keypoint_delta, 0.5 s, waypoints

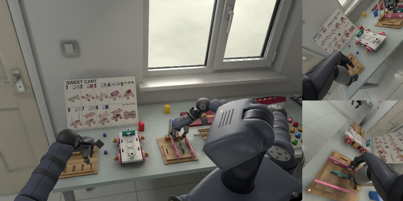R 165 784 890, -1 100 0, -100 -1 -8, 15, tips 15 32 124, 24 62 125, 7 62 126, -10 40 66, -21 39 60. L -242 705 666, 0 100 1, -9 1 -100, 11, tips 15 -28 124, 16 -66 125, 6 -43 74, -10 -41 66, -21 -39 60. Base. Camera 868, 1 53 85, 100 -2 0

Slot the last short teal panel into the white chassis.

R512533506506499507498499498t500500500m500500500r500500500l500500500 L500500500500500505499500496t500500500i500500500m500500500l500500500 B500500500
